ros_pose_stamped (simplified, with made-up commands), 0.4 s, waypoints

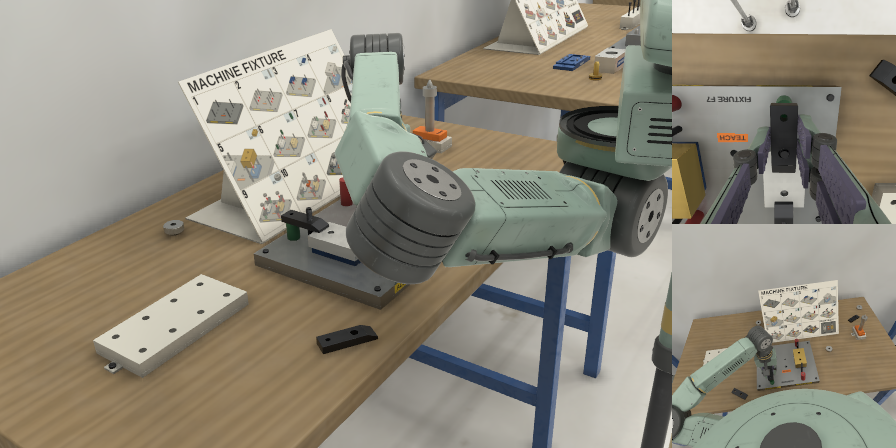R 532 -32 92, 0 0 -100, 28 96 0, 26. Base. Camera 241 872 581, 33 -83 -45, -94 -35 -6
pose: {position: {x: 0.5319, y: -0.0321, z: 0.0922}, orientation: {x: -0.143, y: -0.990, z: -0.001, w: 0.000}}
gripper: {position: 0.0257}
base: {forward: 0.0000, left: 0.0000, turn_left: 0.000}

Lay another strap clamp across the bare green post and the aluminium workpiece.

pose: {position: {x: 0.5318, y: -0.0321, z: 0.0824}, orientation: {x: -0.143, y: -0.990, z: -0.001, w: 0.000}}
gripper: {position: 0.0188}
base: {forward: 0.0000, left: 0.0002, turn_left: 0.000}
